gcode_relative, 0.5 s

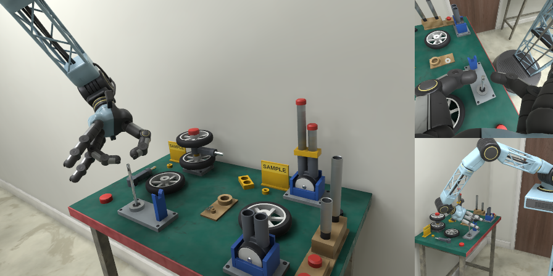R 564 190 153, -35 -76 -56, -91 42 -1, 24, tips 0 -25 158, 30 124 157, 0 22 160, -30 122 159. Camera 163 -387 420, 74 58 -33, 59 -80 -11

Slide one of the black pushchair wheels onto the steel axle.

G91 G1 X-0.2 Y-1.4 Z1.2 A30.1 B-13.3 C-14.9 S24.1
